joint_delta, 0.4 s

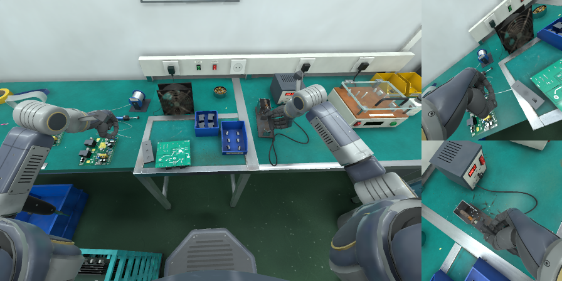R joints 55 58 -72 86 45 -78 117, 594 -277 85, 42 58 -70, 20 -81 -55, 9, tips 22 39 123, 21 67 126, 3 59 126, -11 55 121, -28 56 109. L joints 77 60 -74 106 55 -76 20, 486 327 134, 0 -8 -100, -100 -1 0, 0, tips 18 -40 107, 19 -50 108, 7 -45 64, -10 -42 57, -22 -41 52. Torso joints 505. Base. Head -2 54. Camera 106 -3 606, 58 -2 -81, -4 -100 0

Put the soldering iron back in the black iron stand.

R507474485489478530499491t496531484i499480494m501491496r500496498l501499500 L500500499500499500500501t501495498i501504497m500500500r500501500l500500500 B500500500
